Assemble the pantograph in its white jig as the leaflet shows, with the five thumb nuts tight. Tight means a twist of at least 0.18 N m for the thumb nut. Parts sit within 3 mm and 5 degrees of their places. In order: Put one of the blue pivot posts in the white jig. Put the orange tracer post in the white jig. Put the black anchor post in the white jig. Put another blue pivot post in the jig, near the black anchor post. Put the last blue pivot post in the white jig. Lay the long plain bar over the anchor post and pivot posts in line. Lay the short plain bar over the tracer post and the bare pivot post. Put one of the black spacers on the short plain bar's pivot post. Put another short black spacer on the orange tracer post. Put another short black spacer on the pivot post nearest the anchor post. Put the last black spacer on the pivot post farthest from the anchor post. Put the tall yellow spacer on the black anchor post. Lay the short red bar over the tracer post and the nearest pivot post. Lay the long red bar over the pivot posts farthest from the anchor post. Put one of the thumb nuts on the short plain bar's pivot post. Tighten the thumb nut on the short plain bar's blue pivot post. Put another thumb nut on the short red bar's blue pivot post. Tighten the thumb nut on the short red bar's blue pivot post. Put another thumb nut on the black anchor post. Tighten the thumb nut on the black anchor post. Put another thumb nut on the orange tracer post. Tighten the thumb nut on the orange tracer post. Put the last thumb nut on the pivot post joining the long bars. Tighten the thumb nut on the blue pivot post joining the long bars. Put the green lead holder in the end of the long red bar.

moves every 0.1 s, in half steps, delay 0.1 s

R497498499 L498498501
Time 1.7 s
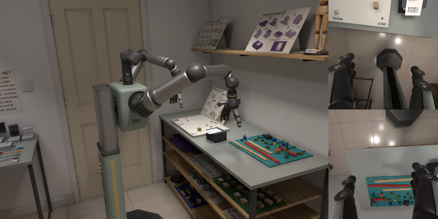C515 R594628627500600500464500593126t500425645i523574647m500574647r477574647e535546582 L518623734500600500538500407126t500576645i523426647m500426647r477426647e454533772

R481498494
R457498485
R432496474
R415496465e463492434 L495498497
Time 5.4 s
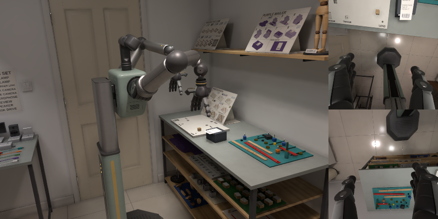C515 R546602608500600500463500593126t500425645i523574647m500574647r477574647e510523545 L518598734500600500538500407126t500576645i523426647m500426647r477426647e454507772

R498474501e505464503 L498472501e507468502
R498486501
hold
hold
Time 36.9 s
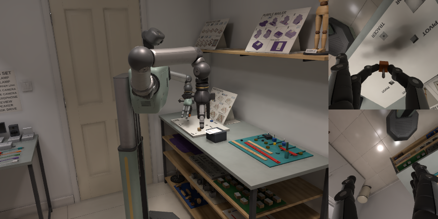C515 R539597546500600499520501598126t500425645i523574647m500574647r477574647e475520512 L542668810500600501551500586016t500518644i523413641m500485646r477413641e479567790

hold
hold
hold
hold
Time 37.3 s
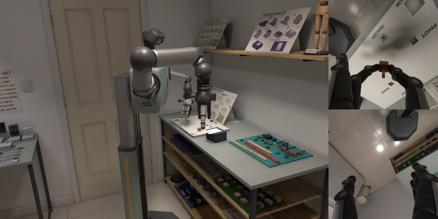C515 R540598545500600500520501598126t500425645i523574647m500574647r477574647e475520512 L543668809499600501551500586016t500518644i523413641m500485646r477413641e479567790

hold
hold
hold
hold
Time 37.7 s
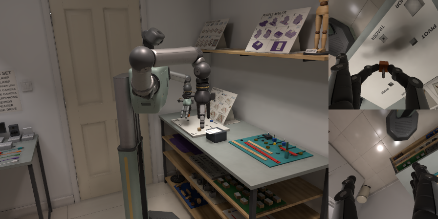C515 R540597546500600499520501598126t500425645i523574647m500574647r477574647e475519512 L543668810499600501551500586016t500518644i523413641m500485646r477413641e479567790

L489504504500514500500
L477510508500528500500
L472512509500532500500
L472514511500534500500
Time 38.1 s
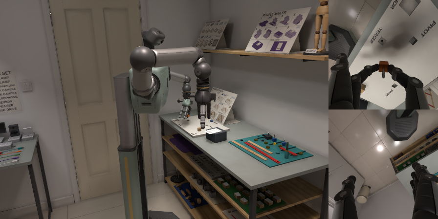C515 R540597546500600499520501598126t500425645i523574647m500574647r477574647e475519512 L540670811499600501562500578016t500518644i523413641m500485646r477413641e479566790

L474516511500536500500
L476516510500536500500e494500500
L474518511500536500500e491504499
L474520511499536498500
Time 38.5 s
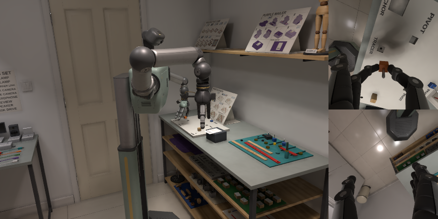C515 R540597546500600499520501598126t500425645i523574647m500574647r477574647e475520512 L535674813498600501581501559016t500518644i523413641m500485646r477413641e477565790

L474524511499534498500
L473530509500530500500
L483534506500522500500
L492536503500512500500
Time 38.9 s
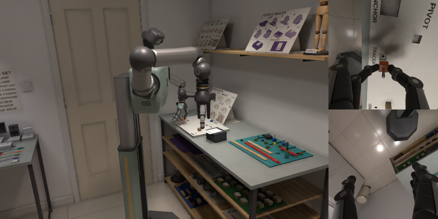C515 R540597546500600499520501598126t500425645i523574647m500574647r477574647e475519512 L530680816499600500592501538016t500518644i523413641m500485646r477413641e476564790

L496522501
hold
hold
hold
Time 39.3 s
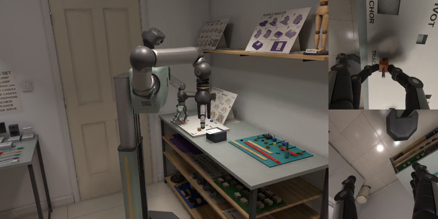C515 R540597546500600499520501598126t500425645i523574647m500574647r477574647e475519512 L529684816499600500594501535016t500518644i523413641m500485646r477413641e479565790

hold
L498500501
L499502503503500501500
L501502502
